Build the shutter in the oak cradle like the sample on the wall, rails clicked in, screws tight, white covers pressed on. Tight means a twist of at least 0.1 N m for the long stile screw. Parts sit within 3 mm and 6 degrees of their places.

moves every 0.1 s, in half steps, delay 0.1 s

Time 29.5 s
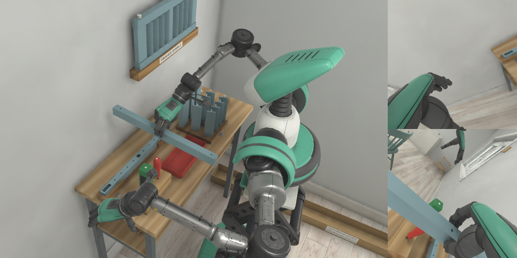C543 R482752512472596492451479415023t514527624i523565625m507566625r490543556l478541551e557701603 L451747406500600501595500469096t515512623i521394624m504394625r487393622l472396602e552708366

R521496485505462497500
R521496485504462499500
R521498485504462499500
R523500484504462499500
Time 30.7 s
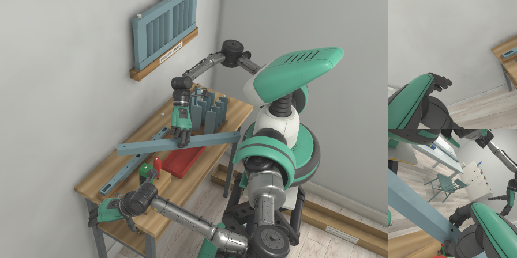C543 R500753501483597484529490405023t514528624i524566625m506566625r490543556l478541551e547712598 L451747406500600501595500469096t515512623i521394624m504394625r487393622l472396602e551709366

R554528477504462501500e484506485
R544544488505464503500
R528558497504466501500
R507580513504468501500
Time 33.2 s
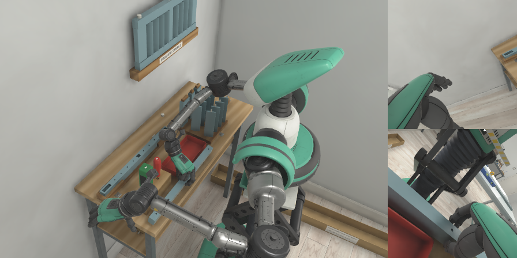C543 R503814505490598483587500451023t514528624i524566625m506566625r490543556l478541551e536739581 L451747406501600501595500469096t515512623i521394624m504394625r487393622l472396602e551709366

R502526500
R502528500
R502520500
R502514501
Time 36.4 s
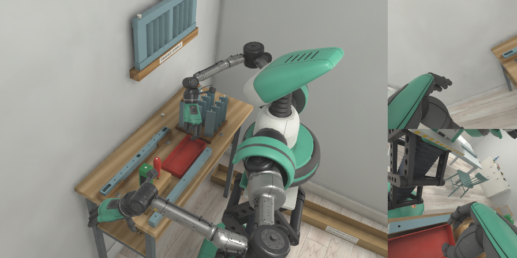C543 R511781547488599496527500404037t514521624i524573625m506574626r490540566l478539560e575721613 L451747406501600501595500469096t515512623i521394624m504394625r487393622l472396602e551709366

R514466587501540496500
R516466585501538496500
R516466585501538496500
R516466587501538496500
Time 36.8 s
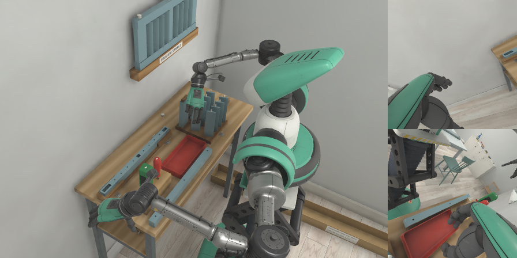C543 R514774565490599500499499400037t514521624i524573625m506574626r490540566l478539560e592719616 L451747406500600501595500469096t515512623i521394624m504394625r487393622l472396602e551709366

R514466587501540496500
R514464587499540496500
R516464587499538496500
R516464587499538496500
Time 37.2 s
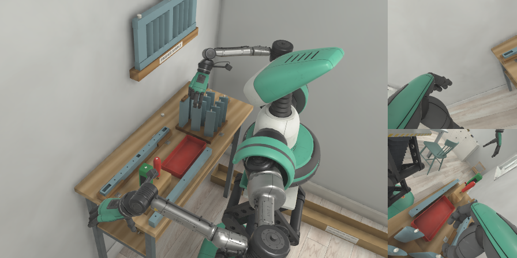C543 R517767583493600502470499404037t514521624i524573625m506574626r490540566l478539560e606718616 L451747406500600501595500469096t515512623i521394624m504394625r487393622l472396602e551709366

R516464585499538496500
R516464585499538496500
R516464587500540498500
R516464587500540498500
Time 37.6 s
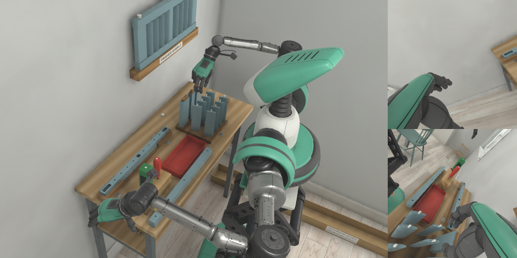C543 R520759601496600502445500416037t514521624i524573625m506574626r490540566l478539560e615717614 L451747406500600501595500469096t515512623i521394624m504394625r487393622l472396602e551709366

R516464585497538497500
R516464585497538497500
R516464585497538497500
R515464583498538499500e506506499 Le500498500
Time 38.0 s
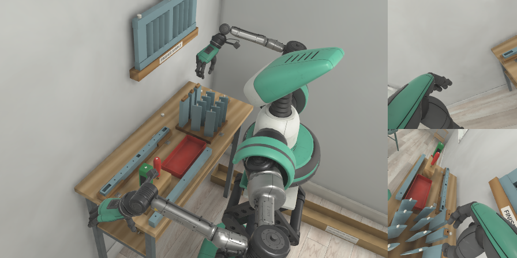C543 R524752619498600501424499435037t514521624i524573625m506574626r490540566l478539560e619717612 L451747406500600501595500469096t515512623i521394624m504394625r487393622l472396602e551709366

R514470567500532498500
R509476549500524498500
R506488527500512498500
hold
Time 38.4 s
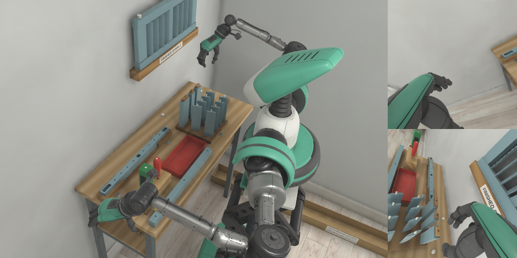C543 R526746632500600500412500452037t514521624i524573625m506574626r490540566l478539560e620718612 L451747406500600501595500469096t515512623i521394624m504394625r487393622l472396602e551708366

hold
hold
hold
hold
B499494496
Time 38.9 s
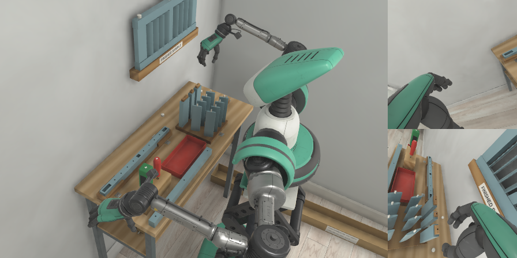C543 R526746632500600500412500452037t514521624i524573625m506574626r490540566l478539560e619717612 L451747406500600501595500469096t515512623i521394624m504394625r487393622l472396602e552708366

B498485489
B497474482
B495464475
B494457470
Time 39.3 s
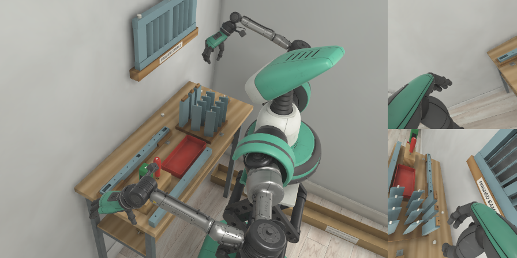C543 R534745639500600501410500456037t514521624i524573625m506574626r490540566l478539560e625717616 L451748416501600501594500466096t515512623i521394624m504394625r487393622l472396602e550708372

B493453467
B493452467
B493453467
B493458470
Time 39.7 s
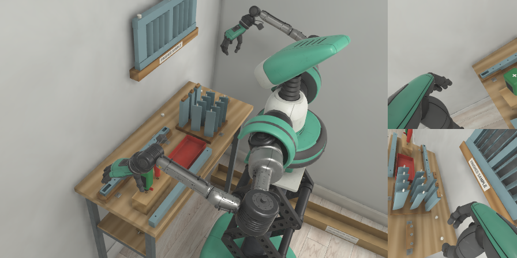C543 R559746663500600500407500464037t514521624i524573625m506574626r490540566l478539560e646717629 L455747448501600501590500457096t515512623i521394624m504394625r487393622l472396602e549708392

B494465475
B496474482
B498484489
hold
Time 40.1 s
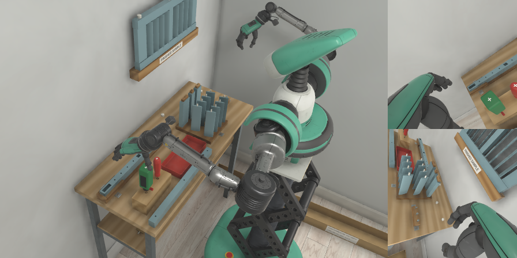C543 R577746676499600500404499471037t514521624i524573625m506574626r490540566l478539560e663717637 L459746469500600500587500451096t515512623i521394624m504394625r487393622l472396602e549708409

hold
hold
hold
hold
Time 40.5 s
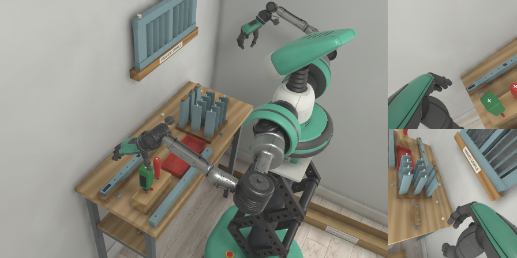C543 R577746675500600500404500471037t514521624i524573625m506574626r490540566l478539560e665717638 L458747468501600501587500451096t515512623i521394624m504394625r487393622l472396602e549708410

hold
hold
hold
hold
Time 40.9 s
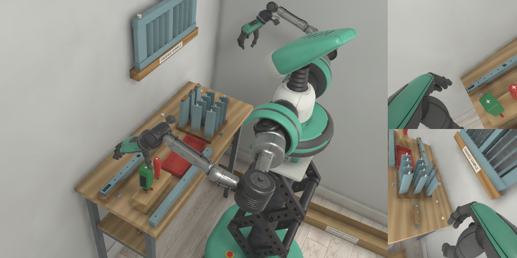C543 R578746676500600500404500471037t514521624i524573625m506574626r490540566l478539560e665717638 L459747470501600501587500451096t515512623i521394624m504394625r487393622l472396602e549708410

hold
Li501500500r500505501
Lm501500500r500528499l501515506
Li502500500m502500500r501560477l505546502
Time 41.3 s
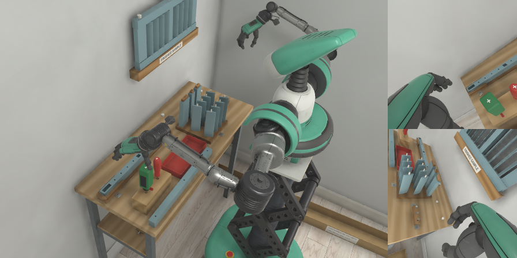C543 R577746676500600500404500471037t514521624i524573625m506574626r490540566l478539560e665717638 L459747469501600501587500451096t515512623i522394624m504394625r488398622l472396603e549708410

Lr502557452l507562477
Lr505530449l506544454
Lr501505471l504515459
Lr500500490l501500482
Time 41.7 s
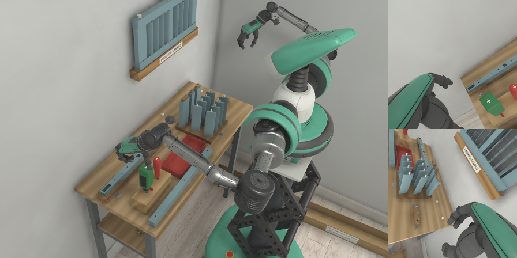C543 R577746676500600500404500471037t514521624i524573625m506574626r490540566l478539560e665717638 L459747469501600501587500451096t515512623i523394624m506394625r490460572l478462571e549708410

Lr500500498l501500497
L504500509500502500500t500496501i500507501m500504500r500500498l500500497
L518504531500510500500t500490501i500513501m500510500
L532508556500516500500t500489501i501514500m500512500
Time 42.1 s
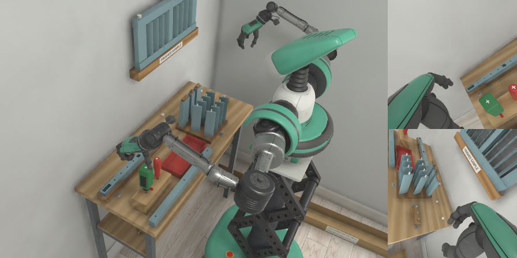C543 R577746676500600500404500471037t514521624i524573625m506574626r490540566l478539560e665717638 L459747471501600501586500450096t515510624i523400625m506396625r490460566l478461561e549708410

L543510580500522500500t500487500i501511500m500512500
L551510593500526500500t500488500i500512500m500512500l501500500
L552512599500528500500t500488500i500513500m500512500
L552514599500530500500t500487500i500512500m500512500
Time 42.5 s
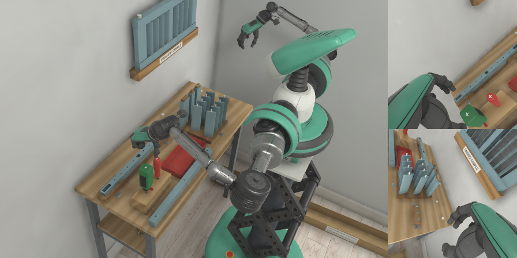C543 R578746676500600500404500471037t514521624i524573625m506574626r490540566l478539560e665717638 L469749487500600501577500436063t515493624i524417625m506413625r490460566l479461560e547709411

L553512596500530500500t500489500i500512500m500512500
L553512596500528500500t500490500i500512500m500512500
L556512598500528500500t500491500i500510500m500512500
L556512598500528500500t500490500i500505500m500511500
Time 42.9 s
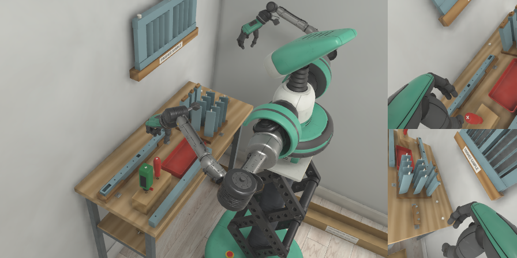C543 R577746676500600500404500471037t514521624i524573625m506574626r490540566l478539560e665717638 L480752508501600500562500422034t515480624i524433625m506429625r490460566l479461560e538712415

L555512596500528500500t500491500i500503500m500505500
L555512596500528500500t500496500m501503500
L557512595500528500500i500502500
L559514595500528500500t500492498i499505499m500505498r500500499l500500499e435530566
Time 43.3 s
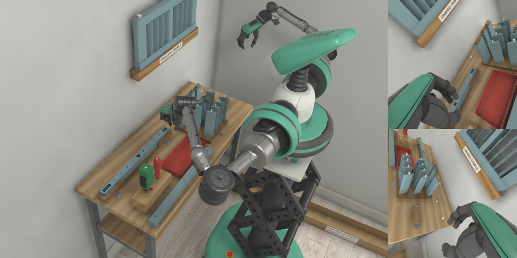C543 R577746676500600500404500471037t514521624i524573625m506574626r490540566l478539560e665717638 L492755528500600499545499411019t515471625i524437625m506436625r490460566l479461560e524720424

L561514595502528500500t500498500i499500500m500501500r500500501l500499500e441528571
L563512592502528500500i500498500m500499500r500500501l500500501
L564514590500528498500l500500501
L564514590500528500500
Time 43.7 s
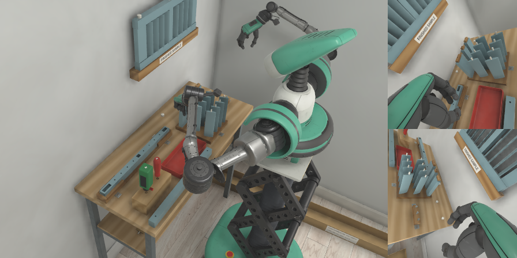C543 R577746676500600500404500471037t514521624i524573625m506574626r490540566l478539560e665717638 L505758547501600499525499403015t515468624i523438625m507438625r490460566l479461560e511727439

L564514590500528500500t500501500
L566516589502528500500
L566522587502528500500e477520596
L565532583500528500500e485518592
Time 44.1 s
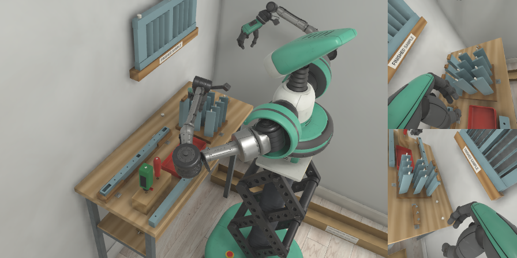C543 R577746676500600500404500471037t514521624i524573625m506574626r490540566l478539560e665717638 L519761566501600499505499400017t515469624i524437625m507437625r490460567l478461560e503733459

L560544578500528500500
L549550567502524500500
L530546542502518500500
L515536519502512500500
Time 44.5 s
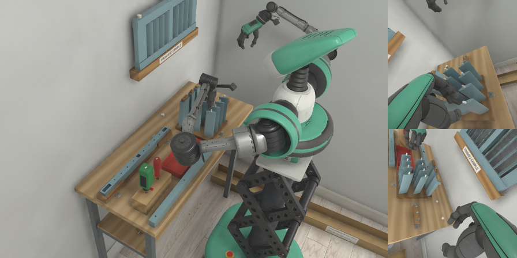C543 R577746676500600500404500471037t514521624i524573625m506574626r490540566l478539560e665717638 L530770581501600498486499401017t515469624i524437625m507437625r490460567l478461560e502738477

L503522505
L500514498
hold
hold
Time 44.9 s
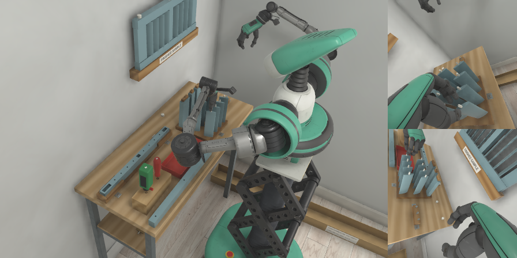C543 R577746676500600500404500471037t514521624i524573625m506574626r490540566l478539560e665717638 L532775582501600499483499402017t515469624i524437625m507437625r490460567l478461560e502741479

hold
L500512500500498502500
L502524500
L504530499
L502530500500498500500
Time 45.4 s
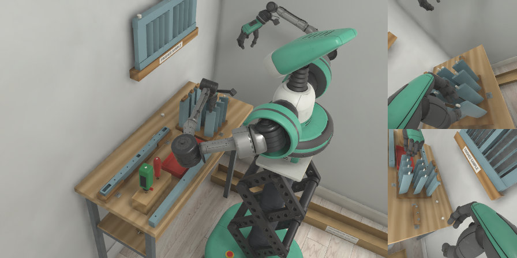C543 R577746676500600500404500471037t514521624i524573625m506574626r490540566l478539560e665717638 L532777582500600499483499401017t515469624i524437625m507437625r490460567l478461560e503742479

L500528500
L500524500
hold
L500504500
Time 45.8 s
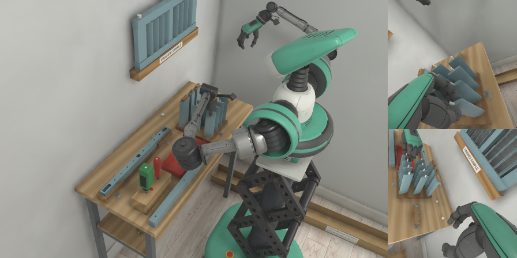C543 R577746676500600500404500471037t514521624i524573625m506574626r490540566l478539560e665717638 L532783582500600499484499401017t515469624i524437625m507437625r490460567l478461560e504744478

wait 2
Lt500495499i499504499m499504498
hold
Lt500495500i499504499
Lt500496500i499504499m499504499
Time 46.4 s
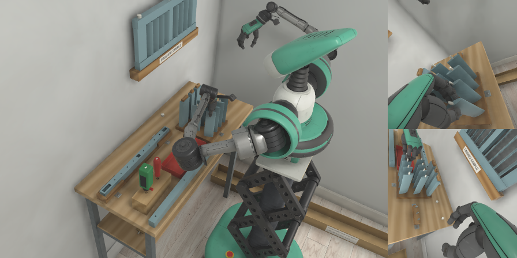C543 R577746676500600500404500471037t514521624i524573625m506574626r490540566l478539560e665717638 L532784582500600499484499401011t515466624i523440625m506440623r490460567l478461560e504745478

Lt501495499m499503498
Lt501493498i499504499m499503498
Lt501493498m500503498
Lt500492498m500503498
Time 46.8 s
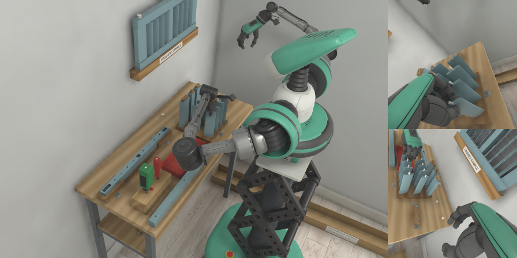C543 R577746676500600500404500471037t514521624i524573625m506574626r490540566l478539560e665717638 L532784582500600499484499401006t515463624i522442624m505443622r490460567l478461560e504745478

hold
hold
L500478500
L500460498
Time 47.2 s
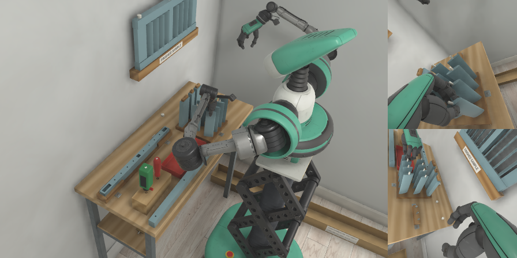C543 R577746676500600500404500471037t514521624i524573625m506574626r490540566l478539560e665717638 L532784582500600499484499401005t515462624i522442624m504443622r490460567l478461560e504745478

L489458490
L474468477500498500500
L450474460500496500500
L431476442e499474433
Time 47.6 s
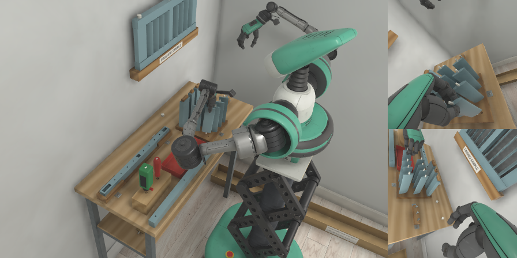C543 R578746676500600500404500471037t514521624i524573625m506574626r490540566l478539560e665717638 L530776580500600499485499401005t515462624i522442624m504443621r490460567l478461560e503741476

L419478433500498498500
L416480431500496498500
L417482433498496500500
L417484433498496500500
